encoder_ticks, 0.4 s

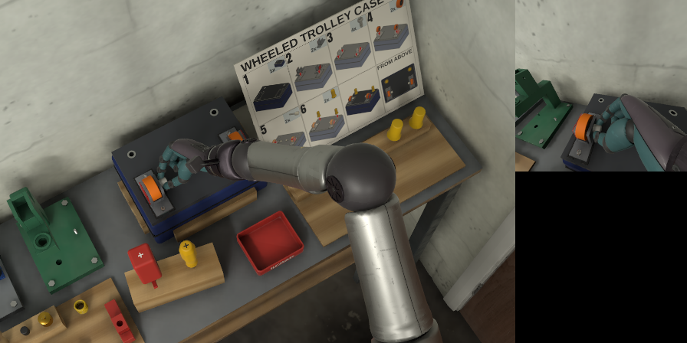R joints -11 54 16 89 -84 -21 101, 581 358 916, -22 60 -77, 94 34 0, 2, tips 14 35 124, 17 58 125, 7 45 63, -10 43 56, -22 41 51. Torso joints 711. Base. Camera -82 262 2330, 42 -6 -91, -17 -99 -1
1926,2660,2228,3059,1088,1806,3198,2,14,35,124,17,58,125,7,45,63,-10,43,56,-22,41,51,711,0,0,2048

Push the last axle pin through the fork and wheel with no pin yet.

1932,2662,2224,3057,1073,1794,3207,0,19,63,112,21,32,112,7,45,63,-10,43,57,-21,41,51,711,0,0,2049
